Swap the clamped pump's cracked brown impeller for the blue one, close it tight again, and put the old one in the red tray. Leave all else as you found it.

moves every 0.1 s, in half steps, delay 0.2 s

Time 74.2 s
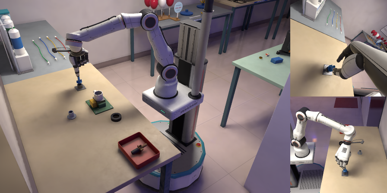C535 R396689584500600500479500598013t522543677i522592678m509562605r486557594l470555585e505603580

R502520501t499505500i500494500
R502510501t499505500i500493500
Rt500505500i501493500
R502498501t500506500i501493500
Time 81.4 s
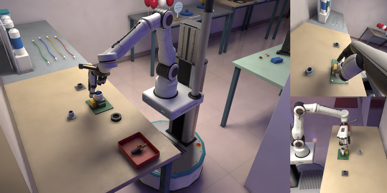C535 R424687523465593495484499599031t521530677i521602678m509563599r486557588l469556580e520601568

R474524445503548536500m500500503r500500503l501500502
R473522447505544535500m500500503l500500502
R474522451508540531500l500499502
R477522456509534527500m499500502
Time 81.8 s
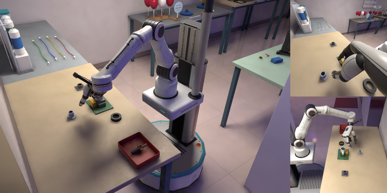C535 R417691511441580515523499597033t521529677i521604678m509563602r486557593l469557583e508614546

R479522463508530523500m499500502l501499501
R486530475506520516500
R491538489502510509500
R496526499
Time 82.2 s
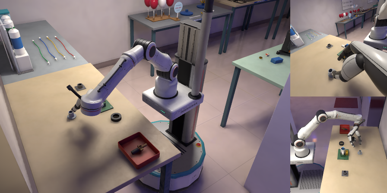C535 R412696503434566536548499588033t521529677i521604678m509562605r486557594l470555585e498633530

R499508502500498500500
R501498502
hold
hold
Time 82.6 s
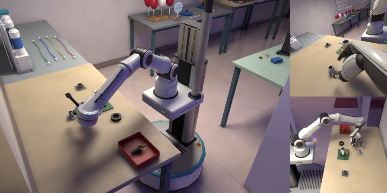C535 R411700502433564538550500587033t521529677i521605678m508562605r486557594l470555585e497635529

hold
hold
R487510509t500505500i500495500
R475520514i500494500
R472526519t500505500i500494500
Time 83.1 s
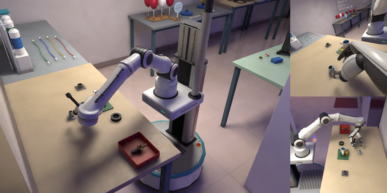C535 R410701503433564538549500587032t521530677i521604678m508562605r486557594l470555585e497635529

R472524517t500504500i500494500
R475522516t500504500i500494500
R477520515t500504500i500494500
R482516514498500499500t500504500i500494500
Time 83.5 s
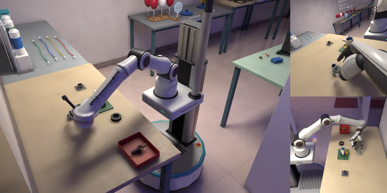C535 R404707506434564538550499587022t522536677i522596678m508562605r486557594l470555585e493638529

R487510511t500504500i500494500
R492504506t500505500i500493500
Rt500505500i500493500
Rt499505500i500493500
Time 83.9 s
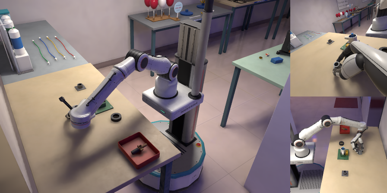C535 R401710508434565538550500587014t522541677i522589679m508562605r486557594l470555585e491640530

Rt500503499i500495498
Rt500509497i501490496m500500497r500500497l500501497
Rt501515496i502486495m500499495r500500496l501500496
Rt501517495i502486495m500500495r500500496l501501496
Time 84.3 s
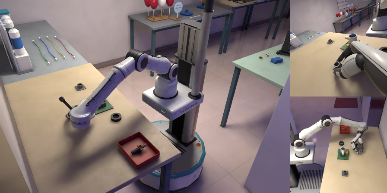C535 R401710508434565538550500587011t521541677i522585678m508563605r486557593l470556584e491640530

Ri502486496m500500495r500500496l501501496
R501496504m500500496r500500496
R508480508499496502500m500500496r500501496l501501497
R516464517499492502500i503485495m500500496r500501496l500501497
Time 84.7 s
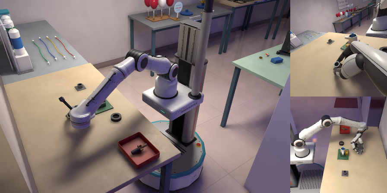C535 R401710508434565538550500587010t521543676i522586678m509563599r486557588l470557579e492639530

R527456524500486500500m500500496r500501496l500501497
R531458529501482498500m500500496r500501496l500501497
R536458535500480500500t502515496m500500496r500501496l500501497
R539458540500480500500m500500496r499501497
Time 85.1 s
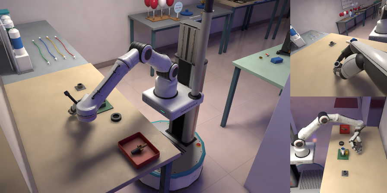C535 R405702512430564530540500592010t521543676i523586678m509563594r486558583l470558575e499626537

R543456541501478498500m500501496r499502498l500501498
R545452541501476498500
R548448546500476500500
R548446551500474500500
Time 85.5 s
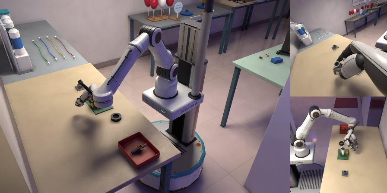C535 R414692519425564517522501598011t522543676i523586678m509564589r486560580l469560572e512609552

R550446551501472498500
R550448551502472499500
R550448551502472501500
R547454548500474500500
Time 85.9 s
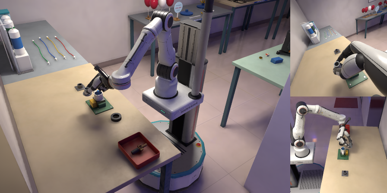C535 R425681529423564499500500600011t522543676i523586678m509564589r486560580l469560572e529598574

R542476543500478500500
R530500533501482498500
R516524517
R505536505
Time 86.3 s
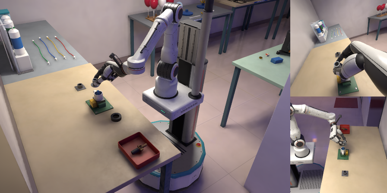C535 R434675537425564485481501598011t522543676i523586678m509564589r486560580l469560572e542597595

R500526500
hold
R499500502500500500500
hold
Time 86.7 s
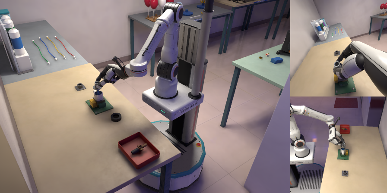C535 R435681537425564485480500598011t522543676i523586678m509564589r486560580l469560572e541597594

hold
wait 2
R500514500
R501530498502500501500
R501536498t503515496i501485495r500502499
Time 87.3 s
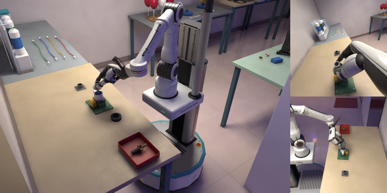C535 R435681537425564485480500598011t522543676i523586678m509564589r486560580l469560572e541596593

R500532500
R499524502
R499518502
R500512500
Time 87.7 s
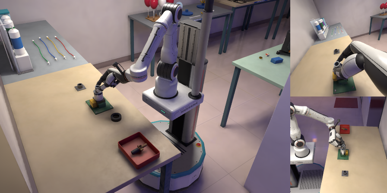C535 R435689537425564485480499598011t523543676i522585678m509564589r486561579l469560572e538596589

hold
Rt498514496
hold
hold
hold
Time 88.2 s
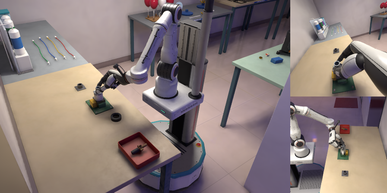C535 R435690537425564485480500598010t525544676i522586678m509564589r486561579l469560572e538596589

hold
R498500499
R498496501
hold
R500502500
R500508500
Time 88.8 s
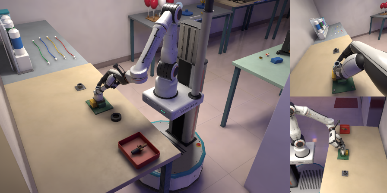C535 R435689537425564485480500598011t522543676i522586678m509564589r486561579l469560572e538596589

R500510500
hold
R499506502
hold
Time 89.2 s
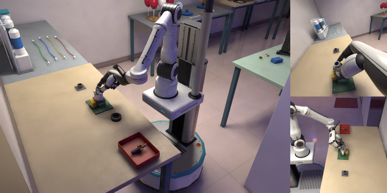C535 R435690537425564485480499598011t523543676i522585678m509564589r486561579l469560572e538596589

Rt499514497
hold
hold
Rt498515496
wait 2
R499506502501498498500t499508498i501492498
R499506502501496498500t501500500i500499500
R499506502500494500500t500499500i500501500
R499504502500494500500t500498500i500501500
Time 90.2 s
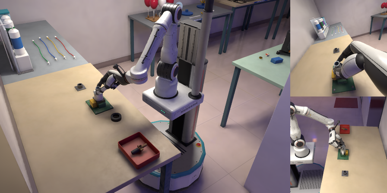C535 R435690537425564484479499598012t523542676i522586678m509564589r486561579l469560572e538596590

R499504502500494500500t499498500i499502500
R501500502t499498500i499503500
R514484504499502498500t499492500i499512500m500497504r500498505l501498505
R526466505499508498500t499487500i499520499m500499505l500498504
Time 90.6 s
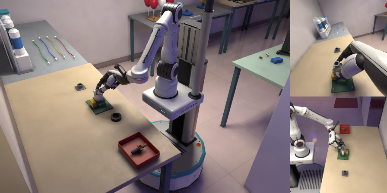C535 R435691537426564481475499597015t523540677i522587678m509564589r486561579l469560572e540596591

R527446501501502496500t499484500i500520500m500499511r500497510l501497508
R521434493502490492500t500483500i500517500m500500509r500499506l500499505
R518444480505474481500t500484500i500513501m500500509r500500505l500500504
R519464468509458474500t500491500m500500505r500500503l500500502
